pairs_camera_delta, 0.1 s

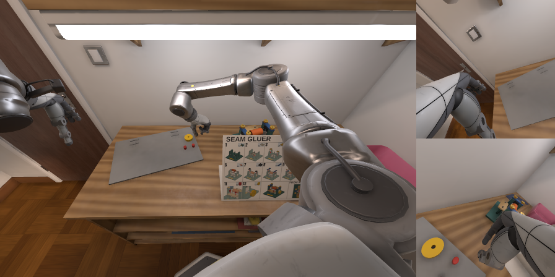R -45 -28 772, -11 71 70, 89 -24 39, 5, tips 16 35 133, 18 65 134, 7 47 79, -11 44 70. L -421 -32 448, 0 71 70, 50 60 -62, 104, tips 9 10 133, 25 -112 135, 6 -113 135, -11 -113 131. Base. Head -30 44. Camera 653, 0 -71 -70

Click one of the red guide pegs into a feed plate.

R: position x=-11 y=+8 z=+10 rotation rx=+0.5 ry=-4.8 rz=-8.6 grip=+11 thumb thumb_x=-1 thumb_y=-6 thumb_z=+2 index index_x=-1 index_y=+8 index_z=+2 middle middle_x=+0 middle_y=+0 middle_z=+1 ring ring_x=+0 ring_y=+0 ring_z=+1 | L: position x=+0 y=+0 z=+0 | base forward=+0 left=+0 turn_left=+0.0
